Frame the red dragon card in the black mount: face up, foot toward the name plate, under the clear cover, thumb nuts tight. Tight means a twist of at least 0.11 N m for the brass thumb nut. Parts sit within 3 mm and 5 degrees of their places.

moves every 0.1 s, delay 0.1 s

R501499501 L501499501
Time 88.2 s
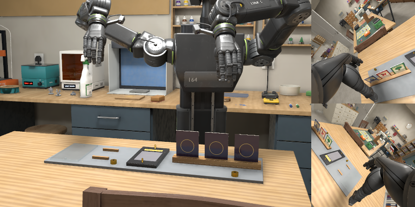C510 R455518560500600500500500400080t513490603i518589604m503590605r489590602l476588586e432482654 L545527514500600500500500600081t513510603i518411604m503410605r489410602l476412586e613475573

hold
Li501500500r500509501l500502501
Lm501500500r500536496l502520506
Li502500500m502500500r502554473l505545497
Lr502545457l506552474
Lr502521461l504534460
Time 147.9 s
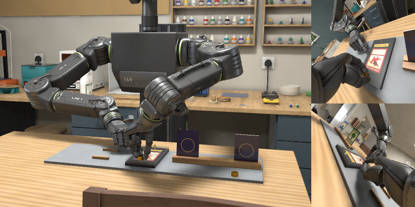C510 R480588529520589459538455419000t528565579i524592602m504534554r492532550l481531546e394551599 L490579501500600500565501424013t515473604i520449604m504448605r492466548l481466543e551518534

Lt500502499i500496500m500496500
Lt500503499
hold
hold
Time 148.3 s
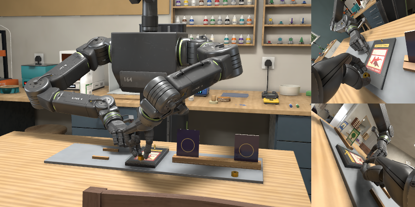C510 R480588529520589459538455419000t528565579i524592602m504534554r492532550l481531546e394551599 L490578501500600500565500424019t515476603i520445604m504444605r492466548l481466543e551518534

L501499500500485499500t499502501i500498501m500499501r500500502l501501502
L501498500499463499500t498502501i500497501r500499504l501501504
L501496500499444500500t498502501m501498500r500500504e551486510
L501494501499435501500t498502501m501499500e550477514
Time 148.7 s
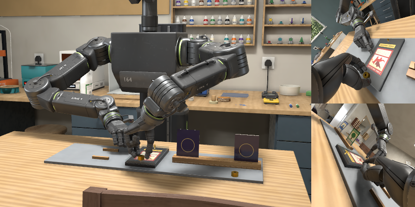C510 R479588529520589459538455419000t528565579i524593602m504534554r492532550l481531546e394551599 L490578501501600500577499436023t514478604i520443605m504443605r492466550l482467545e556517535

L500494502500436502500r500500502l500500501e539470514
L499496502500441502500r500500502l500500501e522464511
L498498502500446502500l500500501e501452507
L499499501499453502500r500500502l500500501e484446505
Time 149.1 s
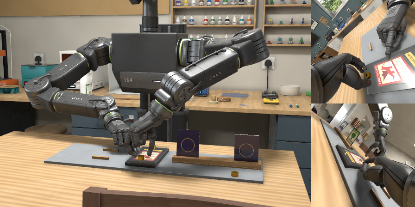C510 R480588529520589459538455419000t528565579i524592602m504534554r492532550l481531546e394551599 L490577501502600500599498517026t513480605i520442605m505442605r492466553l482467547e570507539

L500498502499460501500l500500501e480455504
L500498503500465501500l500500501e490481502
L499499502500464500500l500500501e503510498
L500500500500453500500l500500501e506530494
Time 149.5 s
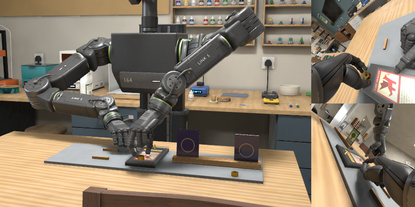C510 R479588530520589459538455419000t528565579i524592602m504534554r492532550l481531546e394551598 L490577501501600500582499558026t513480605i520442605m505442605r492466555l482467549e566492541

L500499498499441500500
L500499498498434501500
L499500499498433500500e457506487
L499503501499433500500e443494489
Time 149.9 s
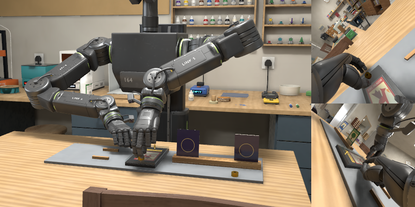C510 R480588529519589459538455419000t528565579i524592602m504534554r492532550l481531546e394551599 L490577501500600501519499598026t512480605i520442605m505442605r492466555l482467549e564501538

R500505501502500501500 L499504501499438499500t500495500i500503500m500504500e435486493
L499504501499457499500t500493500i500505500m500505500e449484498
L500503501i500505500m500505500e469490500
Lt500494500i500505500m500505500e487494501
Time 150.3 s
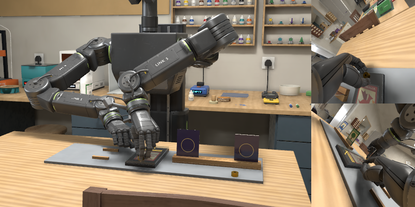C510 R479588529520589459538455419000t528565579i524592602m504534554r492532550l481531546e394551599 L490579501499600500455500589018t513475605i520445605m505445605r492466555l482467549e546498536

L502500501500499499500t500498499i500501500m500501500
L501500501t501492498i500503499m500503499
Ri499485503 L500500500500505499500t501485495i499506498m500505497r500500498l501500498
L500500500500525500500t502481493i499509497m499508496
